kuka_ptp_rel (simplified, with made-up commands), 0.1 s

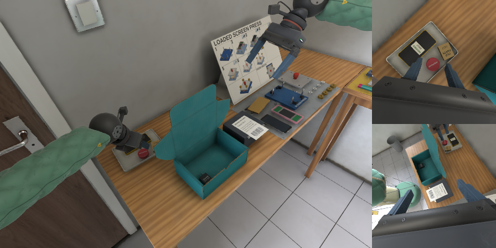R joints 120 63 -96 112 -46 71 -37, 661 -221 313, 4 64 -77, 100 -5 0, 110. L joints 117 51 -120 109 -79 48 5, 808 201 69, 32 -36 -87, -75 -67 0, 57. Torso joints 460. Base. Camera 247 250 639, 67 -30 -68, -48 -87 -9

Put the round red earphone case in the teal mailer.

L: PTP_REL {A1 -0.25, A2 -0.07, A3 -0.08, A4 0.00, A5 -0.26, A6 -0.24, A7 0.12}
